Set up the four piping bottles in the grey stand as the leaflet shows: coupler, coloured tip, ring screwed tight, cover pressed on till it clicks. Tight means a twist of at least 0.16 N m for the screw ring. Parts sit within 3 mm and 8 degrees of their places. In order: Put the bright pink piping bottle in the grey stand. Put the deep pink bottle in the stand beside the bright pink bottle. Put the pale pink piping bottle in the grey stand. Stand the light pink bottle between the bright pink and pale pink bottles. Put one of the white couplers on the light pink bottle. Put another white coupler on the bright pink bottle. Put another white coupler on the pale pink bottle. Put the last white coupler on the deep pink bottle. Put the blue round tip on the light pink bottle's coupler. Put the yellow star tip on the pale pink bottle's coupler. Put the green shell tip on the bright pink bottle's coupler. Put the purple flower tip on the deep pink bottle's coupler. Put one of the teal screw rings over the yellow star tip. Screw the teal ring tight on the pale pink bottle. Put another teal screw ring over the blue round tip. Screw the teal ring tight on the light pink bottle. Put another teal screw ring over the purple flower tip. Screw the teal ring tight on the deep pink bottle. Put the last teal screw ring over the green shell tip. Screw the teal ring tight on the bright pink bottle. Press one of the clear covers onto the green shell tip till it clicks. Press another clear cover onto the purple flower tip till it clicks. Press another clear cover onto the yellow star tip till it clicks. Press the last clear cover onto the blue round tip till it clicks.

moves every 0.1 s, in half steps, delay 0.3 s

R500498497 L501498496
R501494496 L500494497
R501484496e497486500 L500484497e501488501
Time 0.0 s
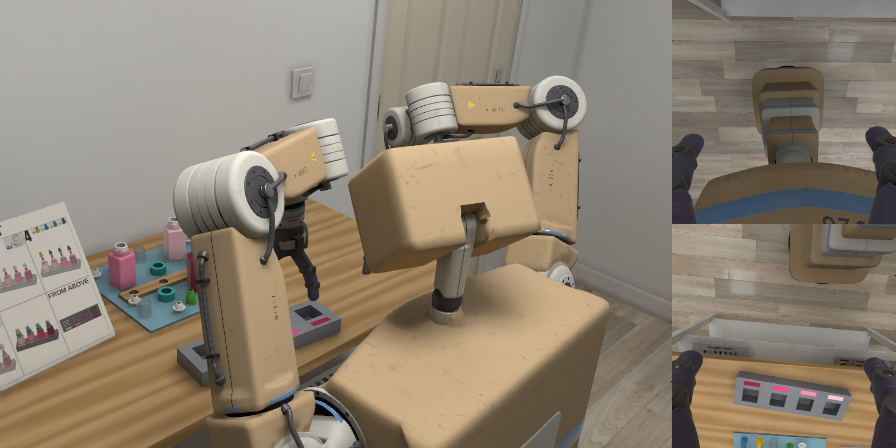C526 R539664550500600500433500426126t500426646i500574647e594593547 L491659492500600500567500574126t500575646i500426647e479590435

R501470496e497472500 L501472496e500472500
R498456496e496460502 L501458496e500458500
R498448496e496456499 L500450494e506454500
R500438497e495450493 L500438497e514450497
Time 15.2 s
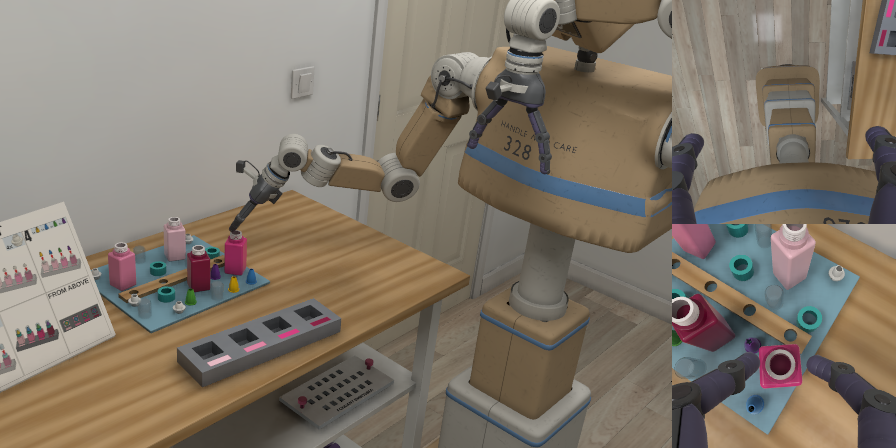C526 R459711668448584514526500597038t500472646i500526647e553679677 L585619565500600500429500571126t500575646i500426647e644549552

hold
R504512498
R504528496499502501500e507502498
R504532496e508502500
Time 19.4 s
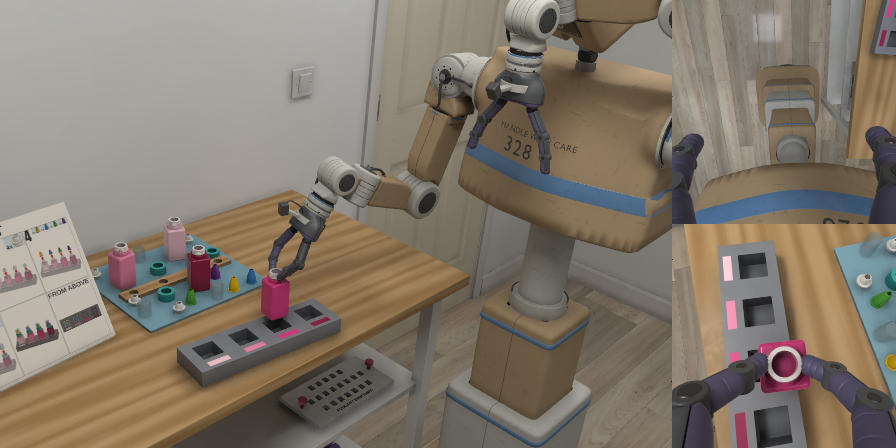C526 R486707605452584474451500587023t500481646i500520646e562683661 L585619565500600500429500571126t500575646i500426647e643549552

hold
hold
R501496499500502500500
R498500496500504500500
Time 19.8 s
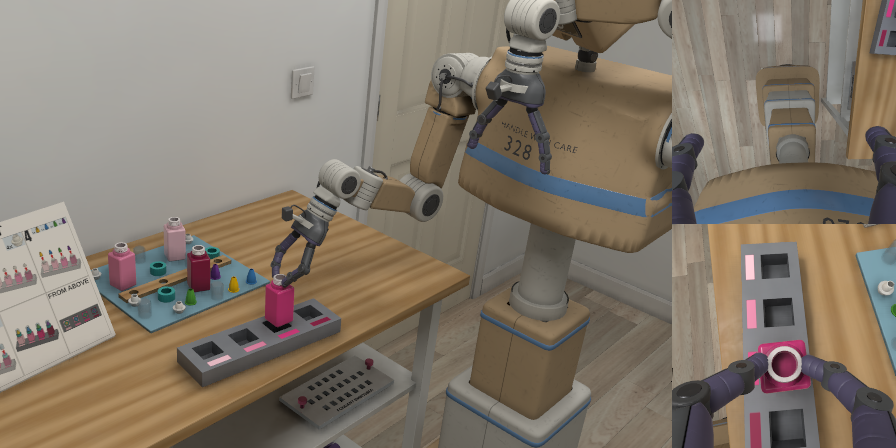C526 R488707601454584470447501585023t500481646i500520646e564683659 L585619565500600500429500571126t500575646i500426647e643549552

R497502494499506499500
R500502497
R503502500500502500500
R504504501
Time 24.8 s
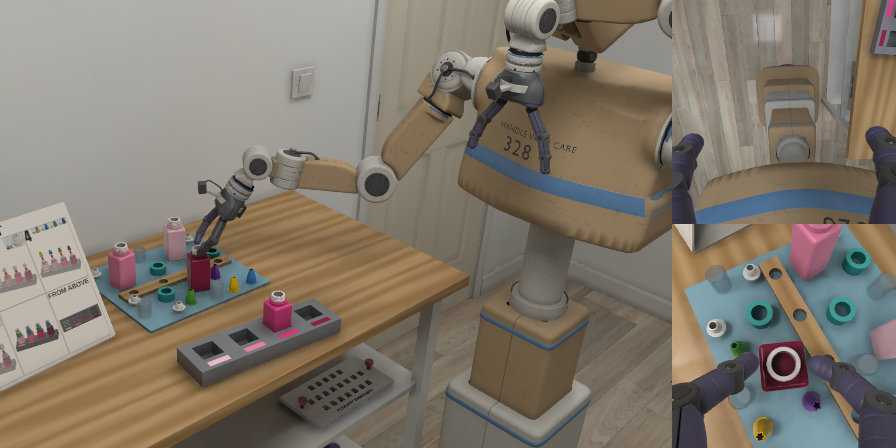C526 R439716646447584486475500597039t500472646i500527647e538673657 L585619565500600500429500571126t500575646i500426647e644549552

hold
Rt500505500i500495500
R504496498
Rt500505500i500495500
Rt500505500i500495500
Rt500505500i500495500
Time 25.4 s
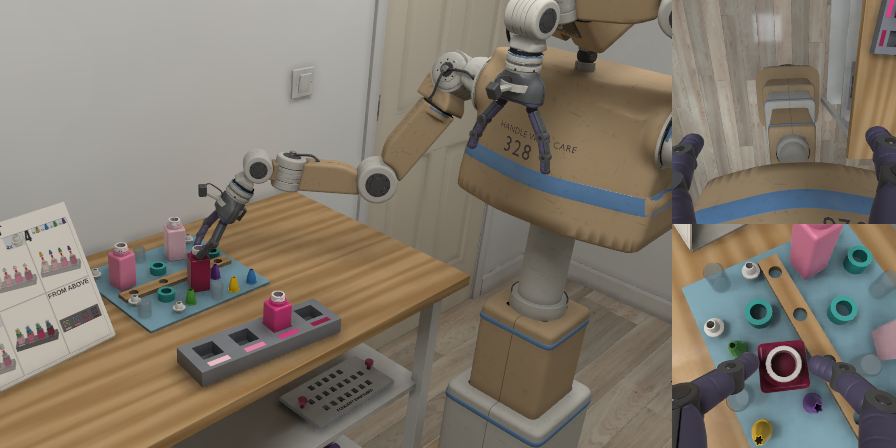C526 R439717646447584486475500597038t500473646i500527647e539673657 L585619565500600500429500571126t500575646i500426647e644549552

Rt500505500i500495500
Rt500502499i500497499
Rt500505498i500491497
Rt500509496i500484494
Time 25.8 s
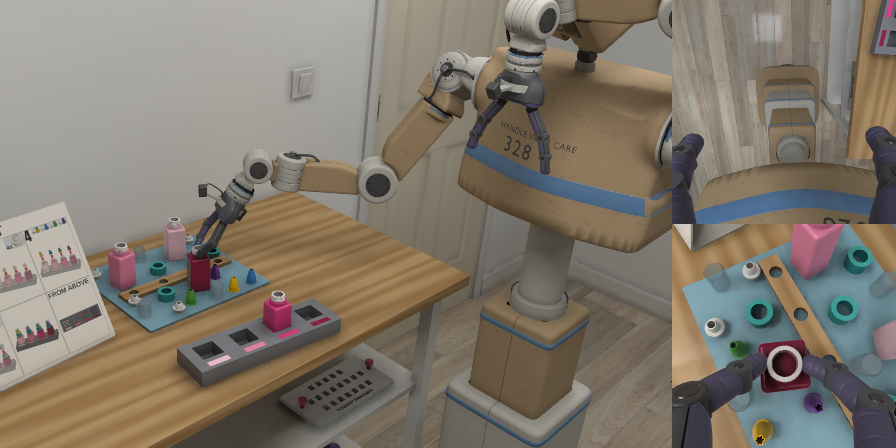C526 R439717646447584486475500597026t500479646i500521647e539673657 L585619565500600500429500571126t500575646i500426647e644549552

Rt500511496i500483493
R503492500t500511496i500483494
R503490500
R503474500
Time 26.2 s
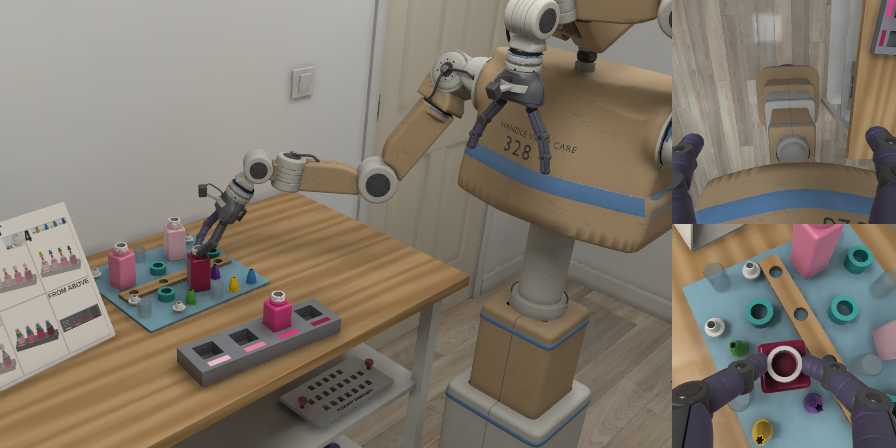C526 R439718646447584486475500597023t500480646i500520647e539673657 L585619565500600500429500571126t500575646i500426647e644549552

R504454501
R508436497
R517428494500498500500
R539442481500494500500
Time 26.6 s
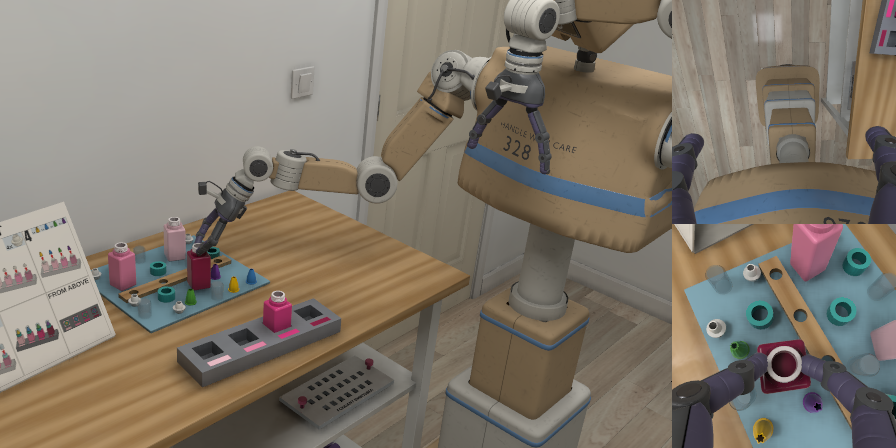C526 R439715646447584486475500597023t500480646i500520646e539673657 L585619565500600500429500571126t500575646i500426647e644549552

R568468467500492500500
R591494456501490499500
R601502452501488499500
R604504449500486500500
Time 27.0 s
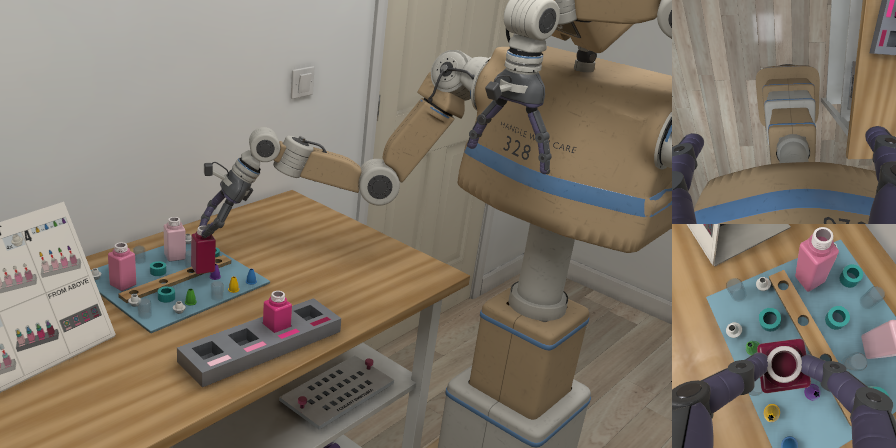C526 R444703644447583485472500596023t500480646i500520646e540673655 L585619565500600500429500571126t500575646i500426647e644549552

R605506447499486499500
R604508449499488499500
R605506450499488499500
R605506450500486500500
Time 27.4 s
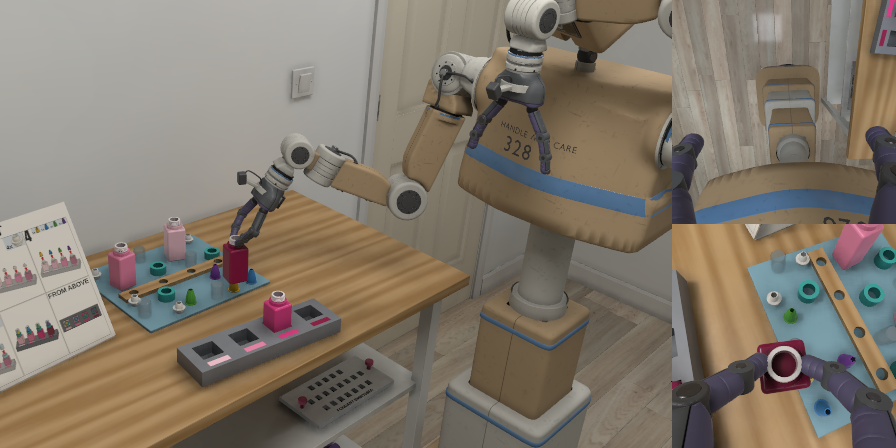C526 R464704633448583481465499594023t500480646i500520646e555680652 L585619565500600500429500571126t500575646i500426647e644549552

R607506449500486500500e561510540
R598506452499488499500e545506552
R589504456499490499500e525502556
R575504463500490497500e511498550
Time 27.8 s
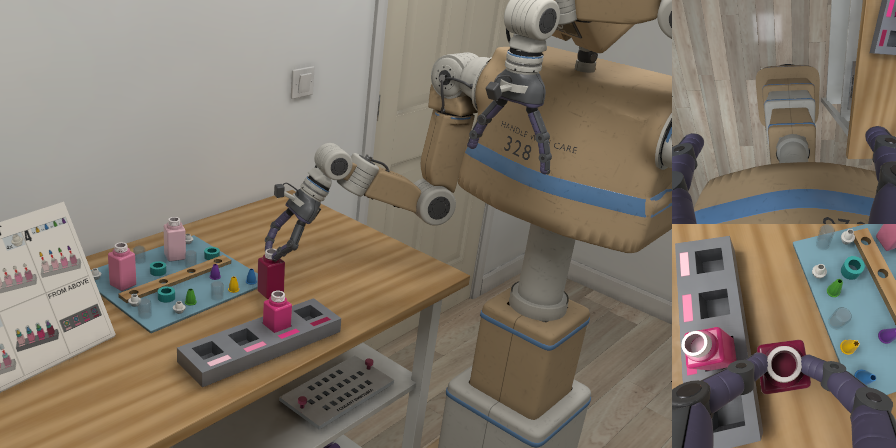C526 R485706623450583477456499590023t500480646i500520646e571684656 L585619565500600500429500571126t500575646i500426647e643549552

R557502473500492497500e503496535
R539502481499494499500e502498518
Re503500503
hold
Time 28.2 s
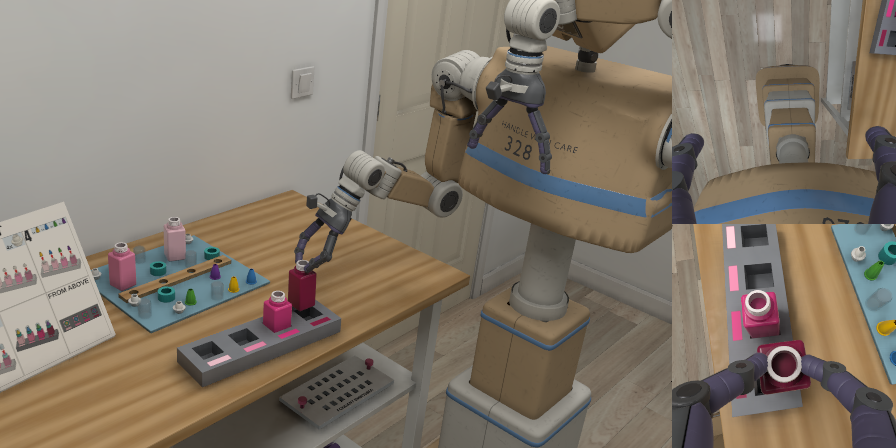C526 R501707615452584474451499587023t500480646i500520646e577685670 L585619565500600500429500571126t500575646i500426647e643549552

hold
hold
R503498500500502500500
R503500500501506501500
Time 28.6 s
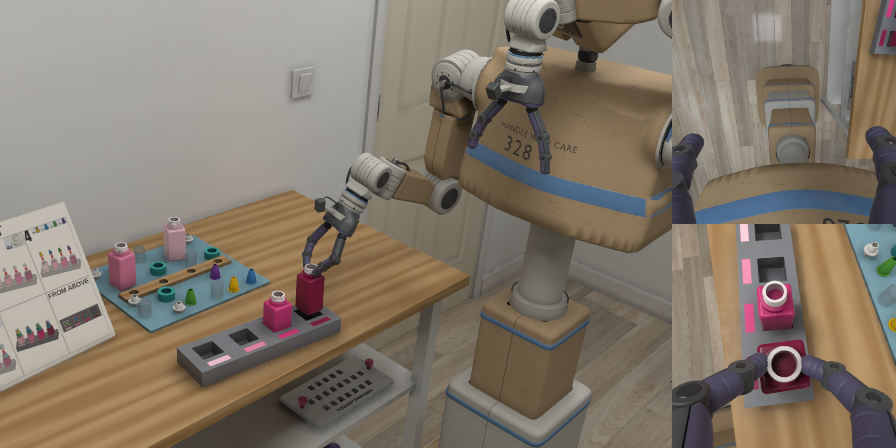C526 R504707613452584472449500586023t500480646i500520646e577685673 L585619565500600500429500571126t500575646i500426647e643549552

R503504500501506501500
R503504500
R504504498
R506506500500500500500
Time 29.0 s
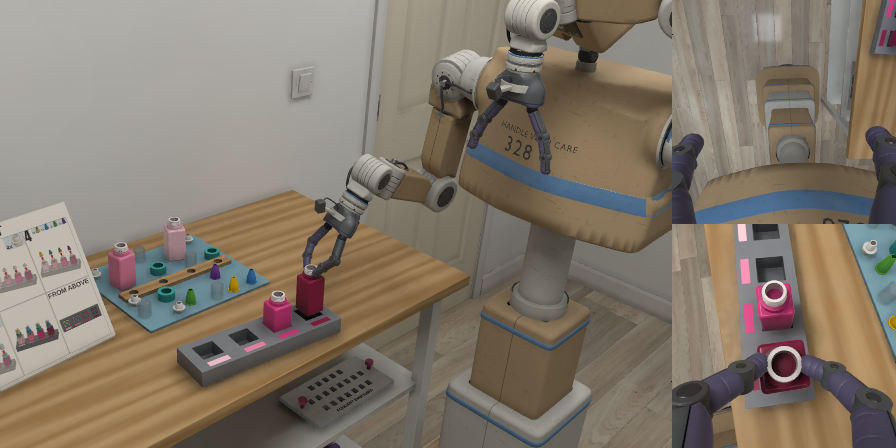C526 R504708613451583474451499587023t500480646i500520646e574684675 L585619565500600500429500571126t500575646i500426647e643549552

R504508501
R503508500
R503508500
R503508500
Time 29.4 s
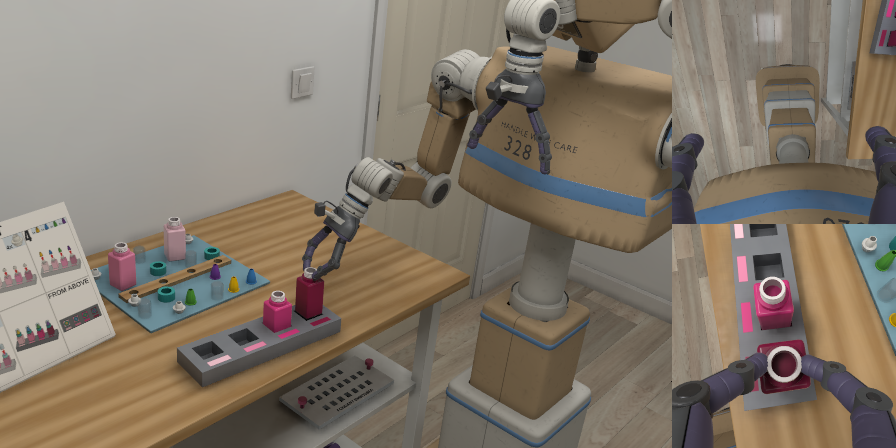C526 R504710613451584474452499588023t500480646i500520646e571683679 L585619565500600500429500571126t500575646i500426647e643549552

R504508501
R504508501
R504508498
R503508500
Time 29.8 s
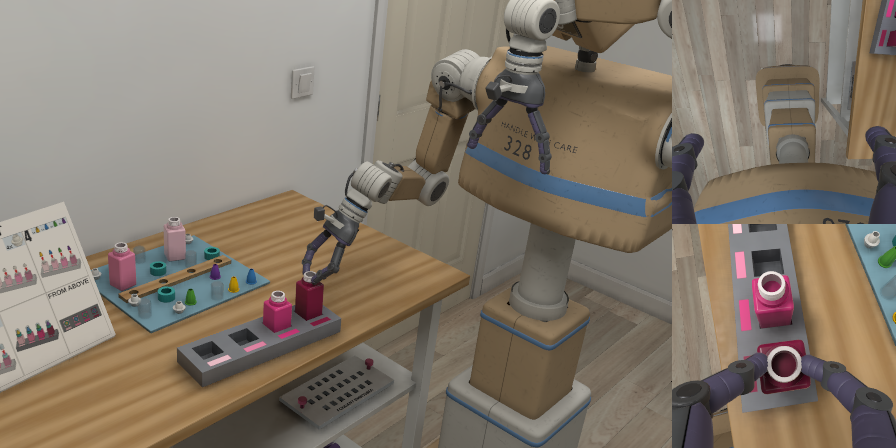C526 R504712613451584474452499588023t500480646i500520646e570683681 L585619565500600500429500571126t500575646i500426647e643549552

R503506500
R504508501
R504508501
R504508501
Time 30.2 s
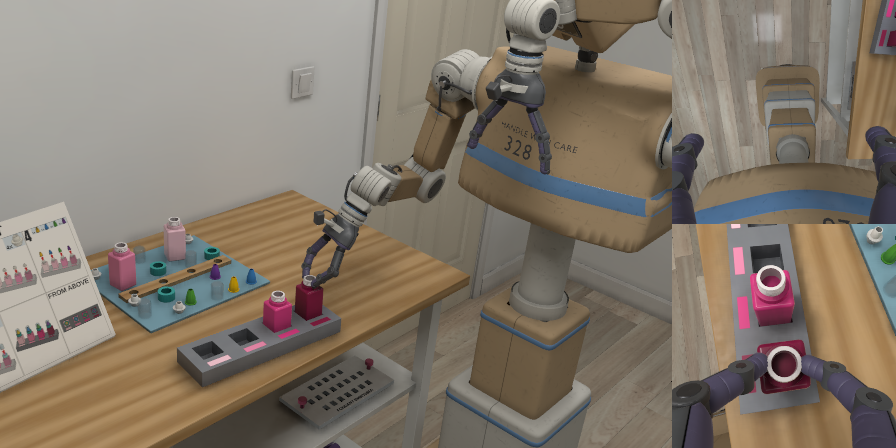C526 R504715613451584475452499588023t500480646i500520646e568682683 L585619565500600500429500571126t500575646i500426647e643549552

R504504498
hold
hold
hold
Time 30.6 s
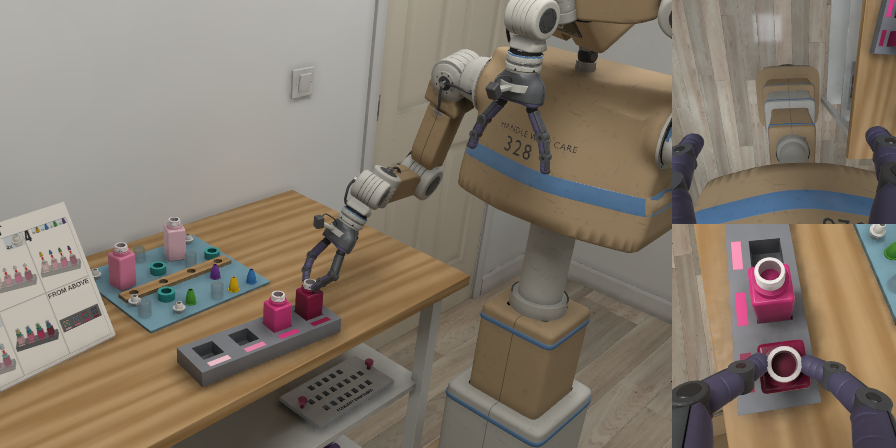C526 R504717613451584474452499588023t500480646i500520646e567681685 L585619565500600500429500571126t500575646i500426647e643549552

Rt500506498i500492497
Rt500501500i500499500
R503494500t500498500i500502500
R503490500t500496500i500504500
R500472500t500493500i500507500
R493454505t500493500
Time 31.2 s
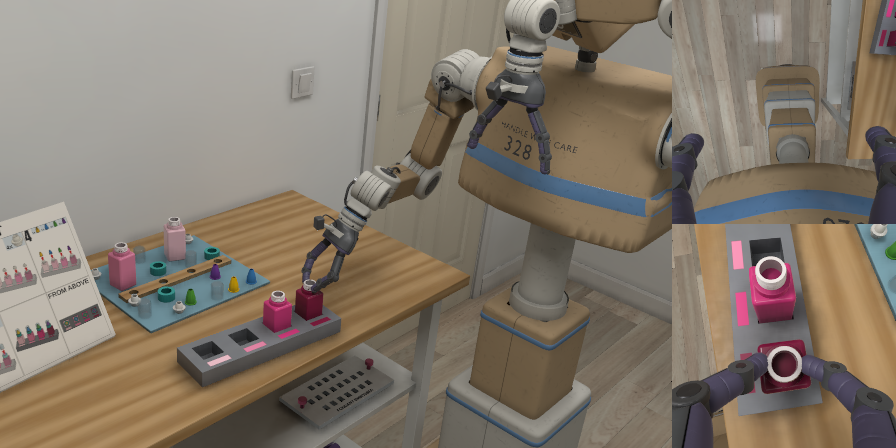C526 R504717613451584474452499588024t500480646i500520647e566681686 L585619565500600500429500571126t500575646i500426647e643549552

R470458518500504500500t500496500i500504500
R445472536501508501500
R423486552501510501500
R411494565501512501500
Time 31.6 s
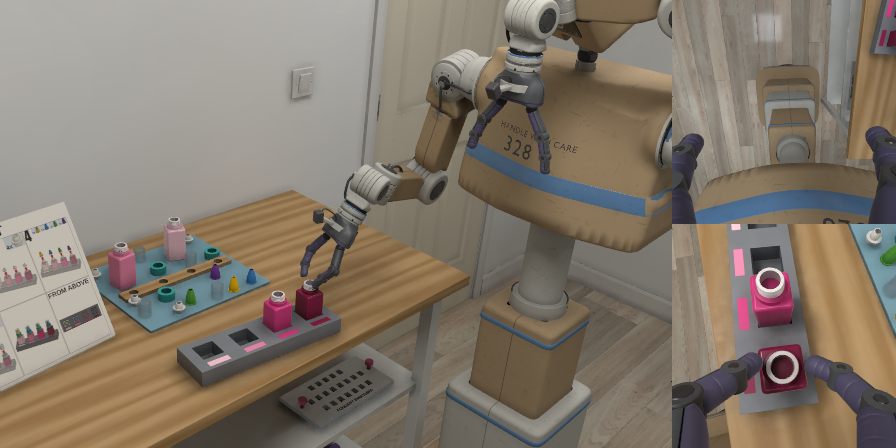C526 R503712613452584474452499588037t500473646i500526647e571683680 L585619565500600500429500571126t500575646i500426647e643549552

R408498571501512501500
R410496578501512501500
R414496582501512501500
R419496586501512501500
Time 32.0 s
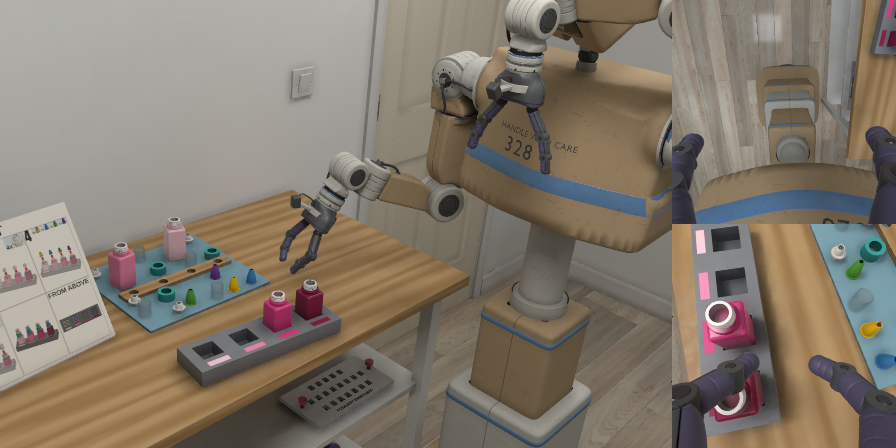C526 R489710623451584477457500590039t500472646i500528647e576685661 L585619565500600500429500571126t500575646i500426647e643549552

R423494590501512501500
R428494594501512501500
R434494599501512501500
R439494602501514501500
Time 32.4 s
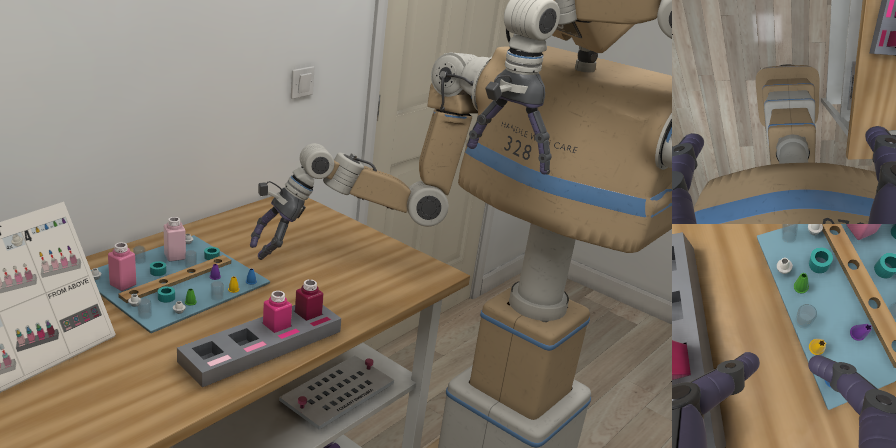C526 R472710639449584480464500593039t500472646i500528647e565682649 L585619565500600500429500571126t500575646i500426647e643549552

R449496603501514501500
R455496608501512501500e444482549
R464496611501512501500
R470496610501514501500
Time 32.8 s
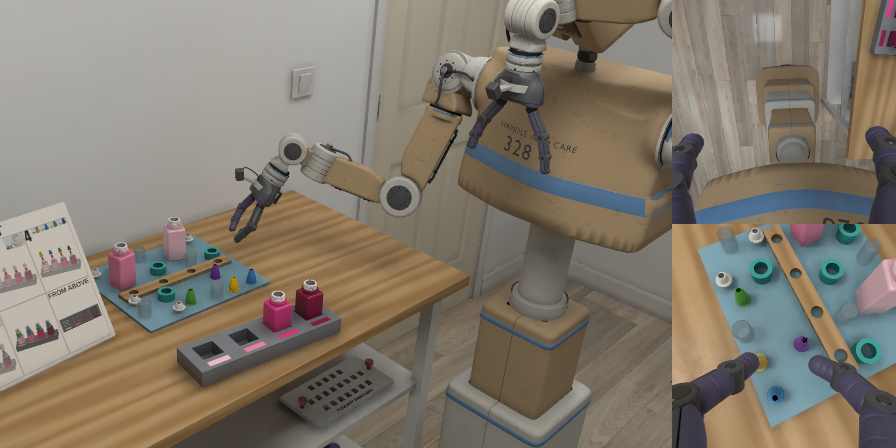C526 R458710658448584484471500596039t500472646i500528647e551679651 L585619565500600500429500571126t500575646i500426647e643549552

R477496611501514501500
R485496614500514500500
R493496605500514500500
R496496591501514501500
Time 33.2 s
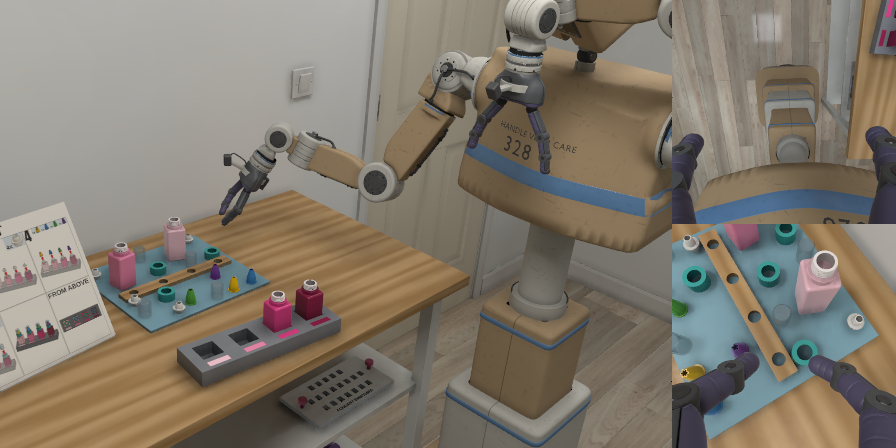C526 R449711680447584489480500598039t500472646i500528647e541675660 L585619565500600500429500571126t500575646i500426647e644549552

R500496568501510501500
R501496547500506500500
R502496524500504500500
hold
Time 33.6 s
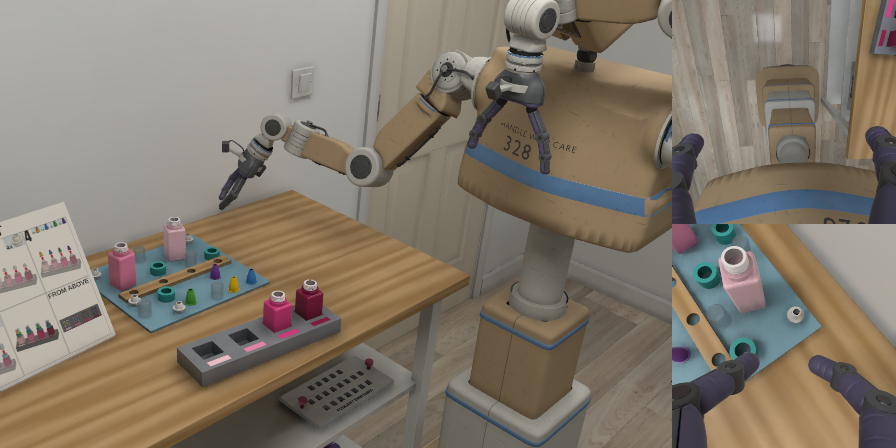C526 R446711702446584494489500599039t500472646i500528647e535671671 L585619565500600500429500571126t500575646i500426647e644549551

hold
hold
B502500500
R503496500 B509500500
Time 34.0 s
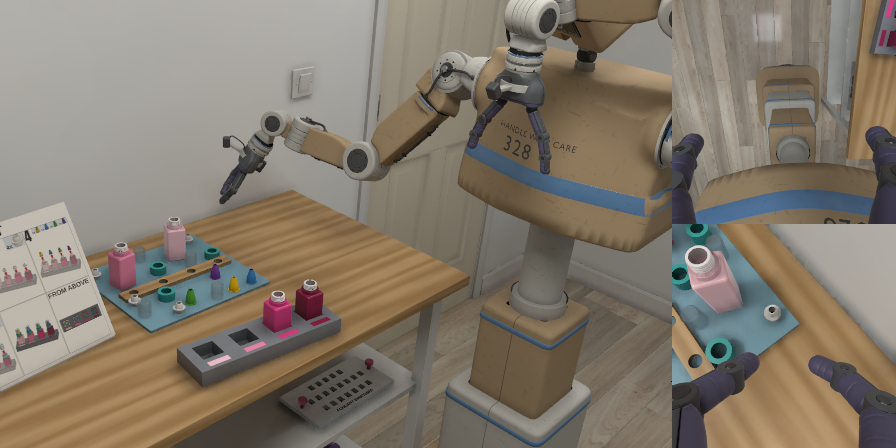C526 R446711708446584495492500600039t500472646i500528647e534669674 L585619565500600500429500571126t500575646i500426647e644549551

B518500500
B527500500
B535500500
B541500500
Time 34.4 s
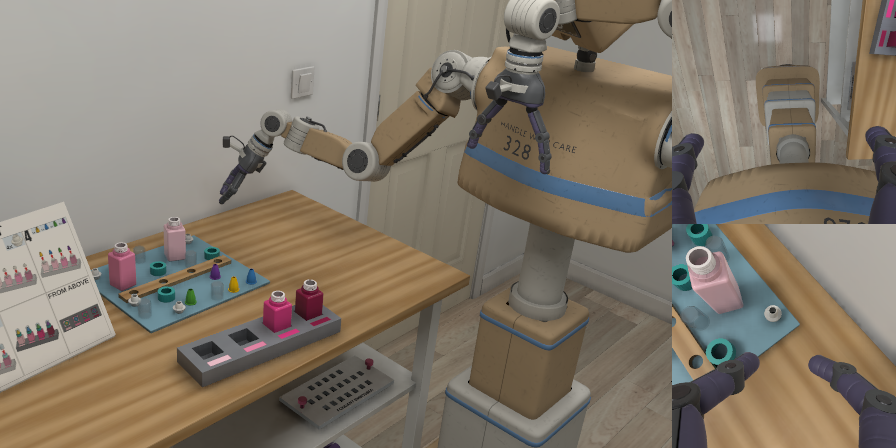C526 R445711708446584495492500600039t500472646i500528647e533669673 L585619564500600500429500571126t500575646i500426647e643549551

B543500500
B543500501
B542500501
B538500500
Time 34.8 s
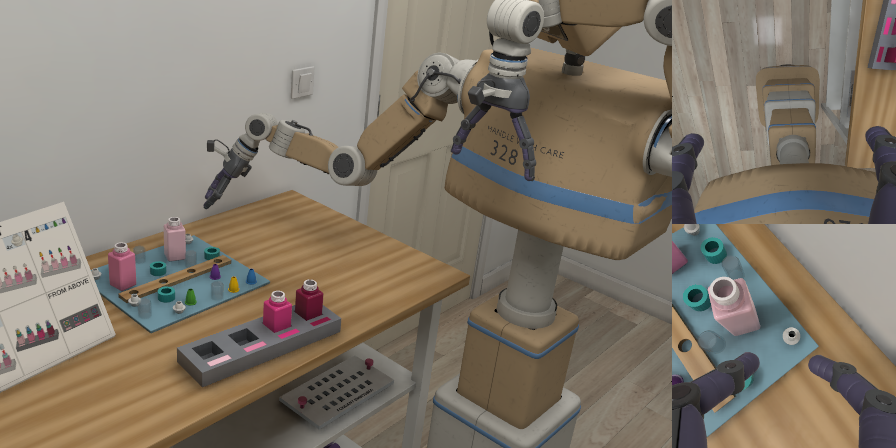C526 R436711698446584496492500600039t500472646i500528647e524669664 L575619554500600500429500571126t500575646i500426647e633549541

B531500500
B522500500
B511500500
hold
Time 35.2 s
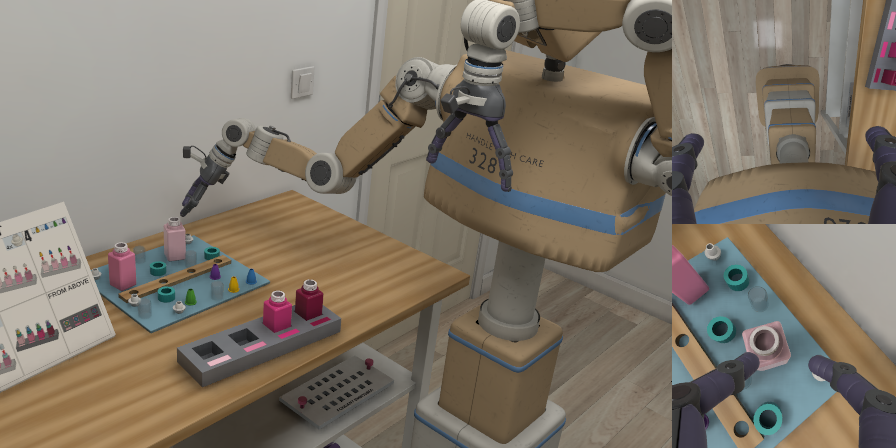C526 R424711686446584496492500600039t500472646i500528647e512669652 L563619542500600500429500570126t500575646i500426647e622549529

hold
hold
hold
hold
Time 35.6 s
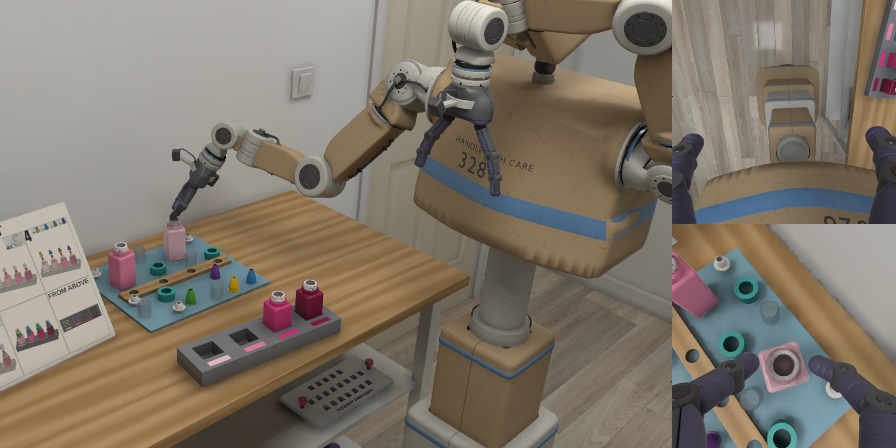C526 R420711682446584496492500600039t500472646i500528647e508669647 L559619538500600500429500570126t500575646i500426647e618549525

hold
hold
R504498501
R503510500
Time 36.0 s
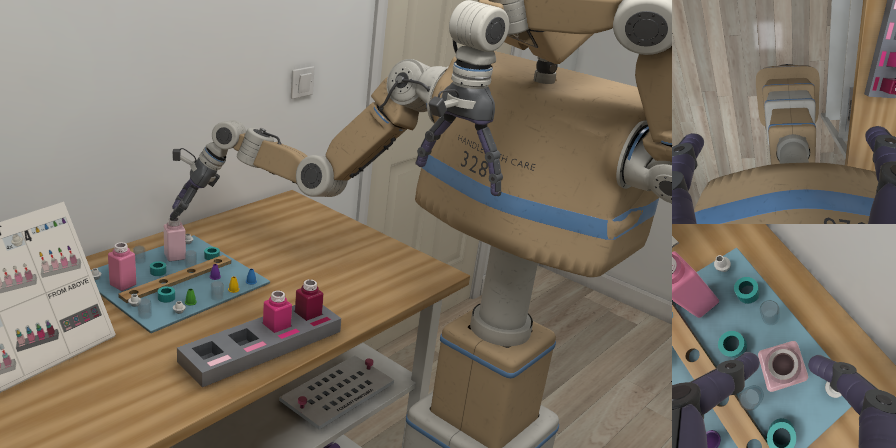C526 R419711681446584496492500600039t500472646i500528647e508669648 L559619538500600500429500570126t500575646i500426647e617549525

R503524500
R503526500
R504522501
R504510498
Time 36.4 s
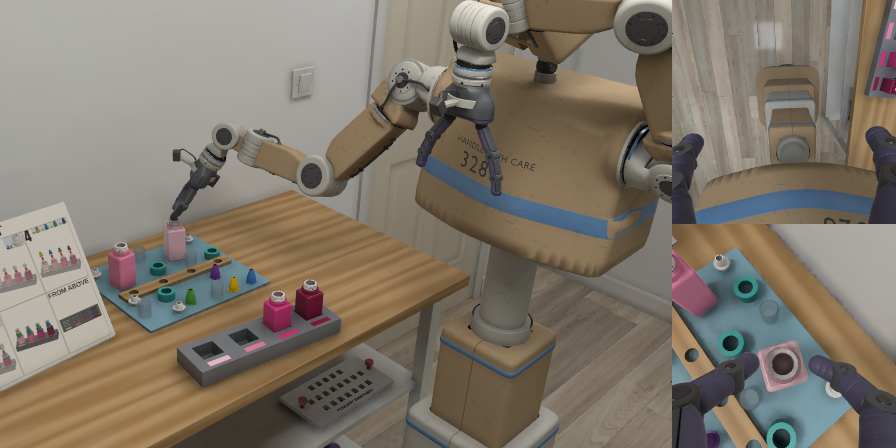C526 R420712682446584495492500600039t500472646i500528647e508669648 L559619539500600500429500570126t500575646i500426647e618549525

hold
R504496498
hold
Rt500505500i500495500
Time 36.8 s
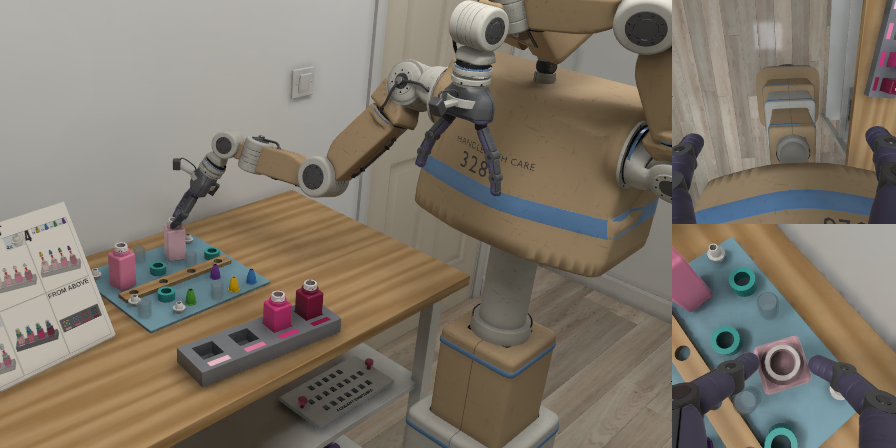C526 R420717682446584496492500600039t500472646i500528647e509670649 L559619538500600500429500570126t500575646i500426647e617549525

hold
R501496499t500505500i500495500
Rt500505500i500495500
Rt500505500i500495500
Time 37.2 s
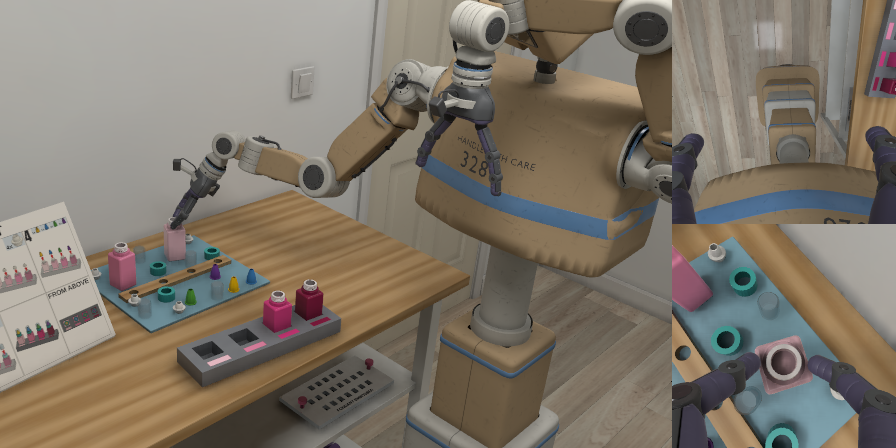C526 R420717681446584496492500600035t500474646i500526647e509670648 L559619538500600500429500570126t500575646i500426647e617549525

Rt500505500i500495500
Rt500501500i500497499
Rt500505498i500491497
Rt500509496i500485494
Rt500511496i500483494
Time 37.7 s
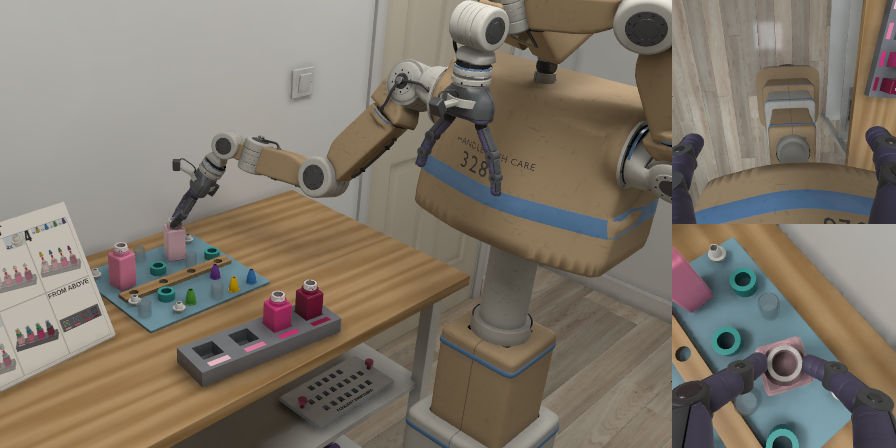C526 R419717681446584496492500600025t500480646i500521647e509670648 L559619538500600500429500570126t500575646i500426647e617549525

Rt500511496i500483494
R504492501
R504484501
R503464500
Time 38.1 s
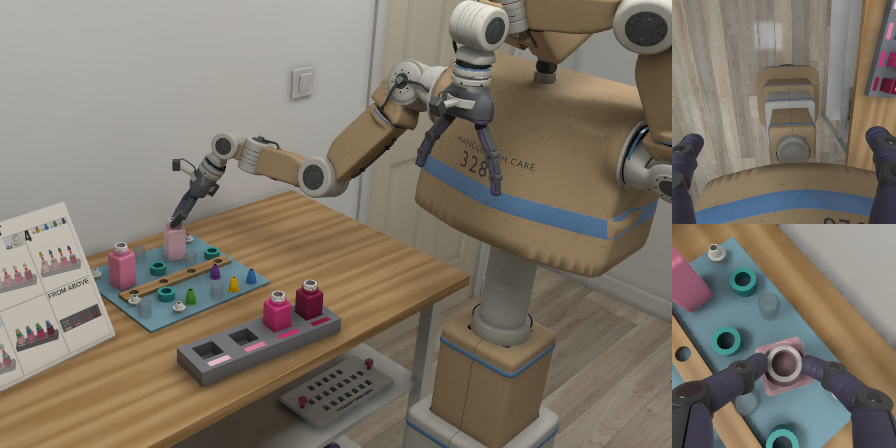C526 R419718681446584496492500600023t500480646i500520646e509670648 L559619538500600500429500570126t500575646i500426647e617549525

R503442497
R508432485500498500500
R514438467
R524460435500496500500
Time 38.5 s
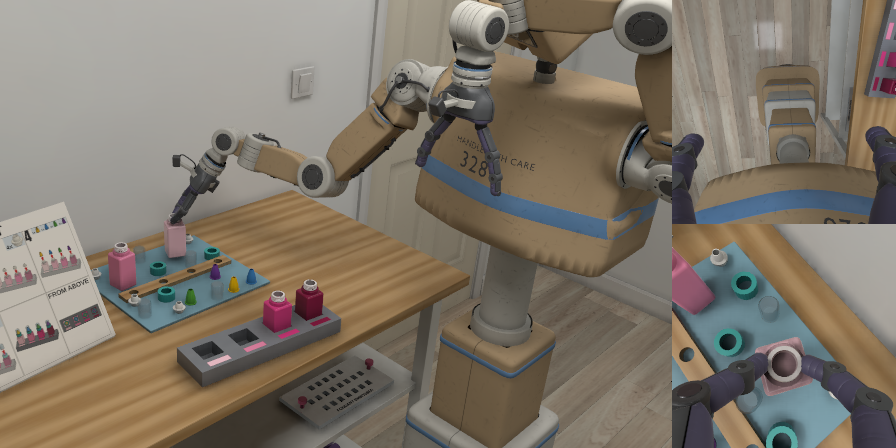C526 R419713681446584496492500600023t500480646i500520646e508670648 L559619539500600500429500570126t500575646i500426647e618549525

R534484406500492500500
R539498392500492500500
R539500389499492501500
R539502389497492500500
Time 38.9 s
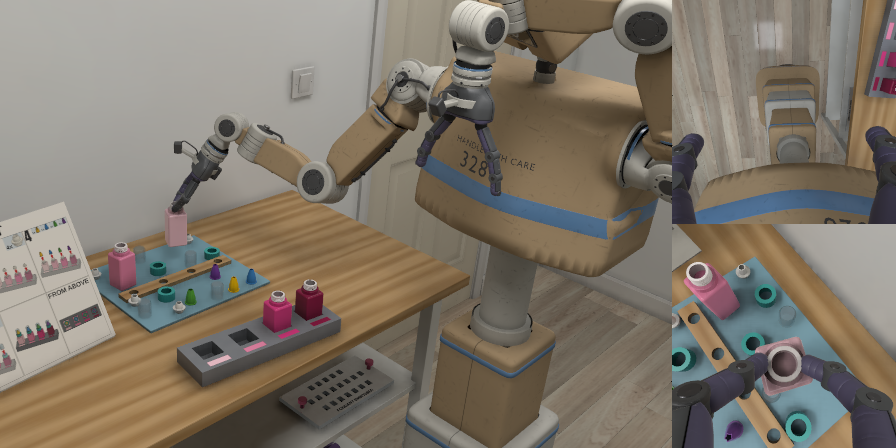C526 R423704672446584495490500599023t500480646i500520646e508670642 L559619539500600500429500570126t500575646i500426647e618549525

R539502389499492499500
R540502388499492499500
R542502389500490500500
R542500389499490501500
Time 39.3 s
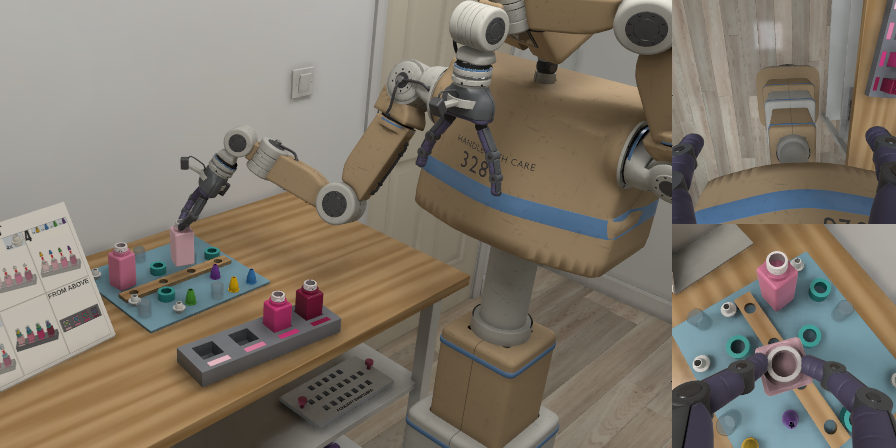C526 R430704649446584492485500599023t500480646i500520646e519676629 L559619538500600500429500570126t500575646i500426647e617549525

R540500388499492501500
R539500389497492500500
R538502391499490499500
R537500388499490499500
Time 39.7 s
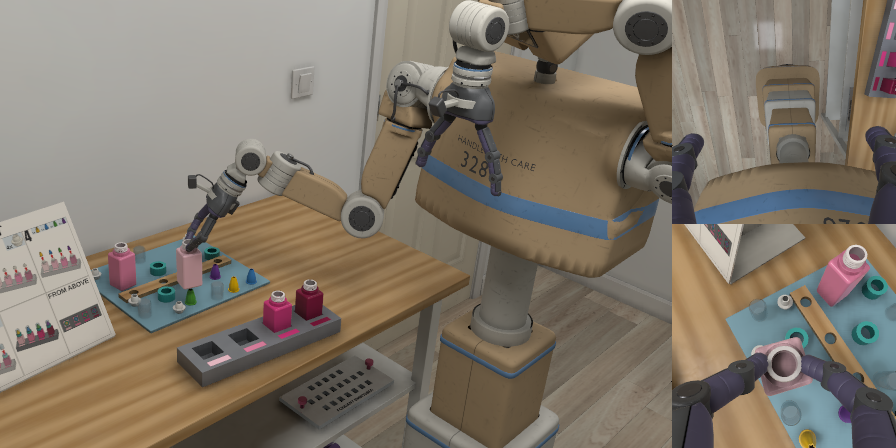C526 R437705626446584489479499598023t500480646i500520646e530681627 L559619538500600500429500570126t500575646i500426647e617549525

R538500391500492500500
R539500389499492501500
R539500392497492500500
R537498401497492500500
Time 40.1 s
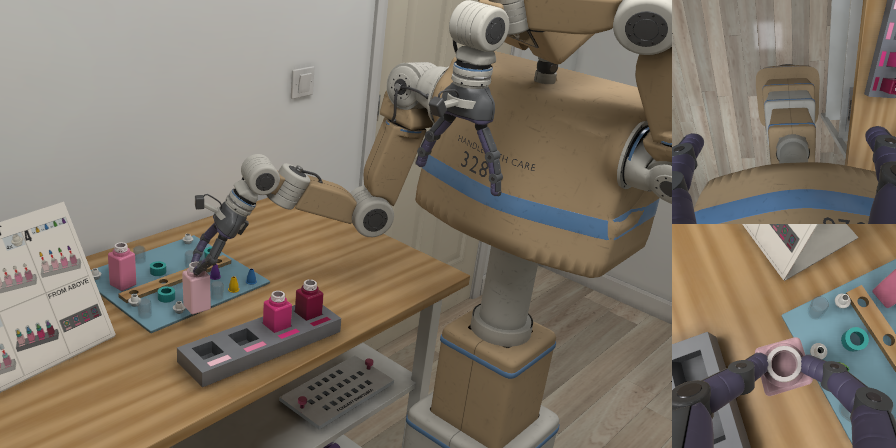C526 R445706603448584486473500596023t500480646i500520646e534683635 L559619538500600500429500570126t500575646i500426647e617549525

R533498411500492500500
R523496434500494500500
R516496453
R510494477497498500500
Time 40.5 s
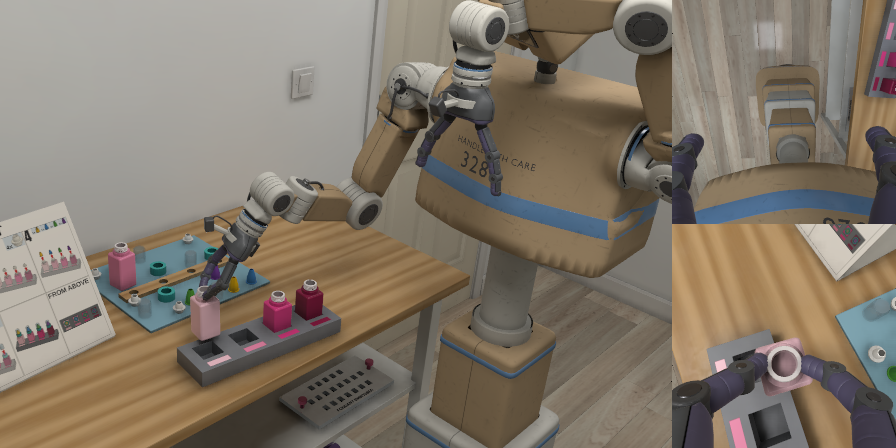C526 R452707582448584483469500595023t500480646i500520646e527681639 L559619538500600500429500570126t500575646i500426647e617549525

hold
hold
R503496500500498500500
hold
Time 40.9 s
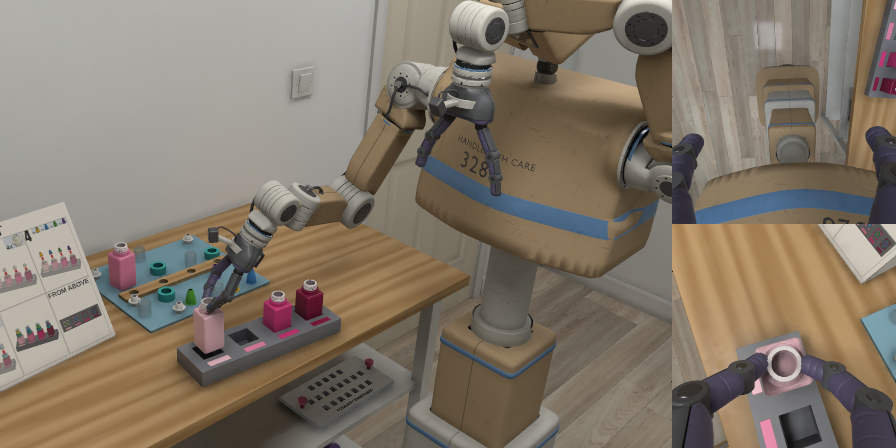C526 R455707573449584482467500594023t500480646i500520646e522679637 L559619538500600500429500570126t500575646i500426647e617549525

hold
hold
R503498500
R501502499500500503500
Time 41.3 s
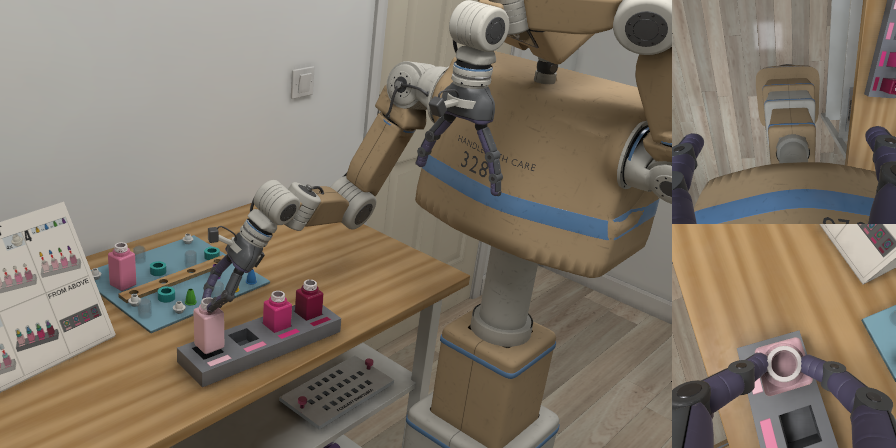C526 R455707573449584481466500594023t500480646i500520646e523679636 L559619538500600500429500570126t500575646i500426647e617549526

R501504499
R501504501
R503504503
R503506500
R503506500
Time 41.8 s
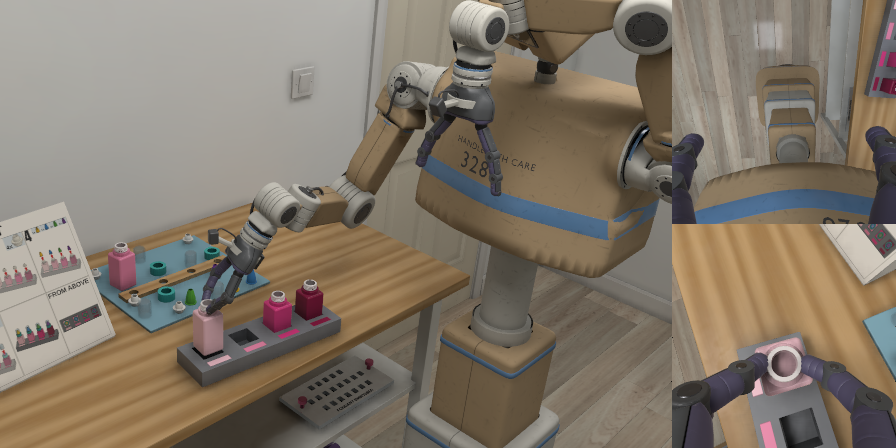C526 R454708573448583481466500594023t500480646i500520646e523679637 L559619538500600500429500570126t500575646i500426647e617549525

R503506500
R504508501
R504508501
R504508501e496498504
